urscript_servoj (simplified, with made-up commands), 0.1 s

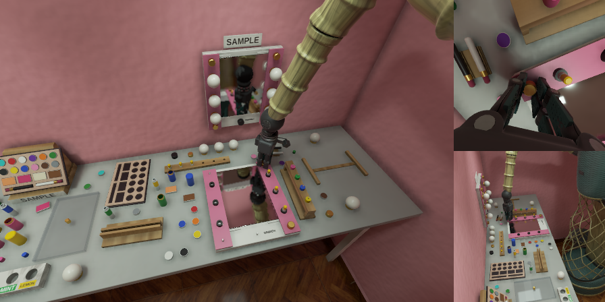R joints 110 14 5 96 145 16 168, 719 -294 852, 0 1 -100, -56 83 0, 21. Torso joints 845. Camera 255 126 1541, 62 -32 -72, -46 -89 0
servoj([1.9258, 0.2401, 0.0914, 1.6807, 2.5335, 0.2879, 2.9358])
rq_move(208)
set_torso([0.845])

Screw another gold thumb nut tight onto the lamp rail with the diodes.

servoj([1.9283, 0.2329, 0.0854, 1.6793, 2.5353, 0.2885, 2.9434])
rq_move(255)
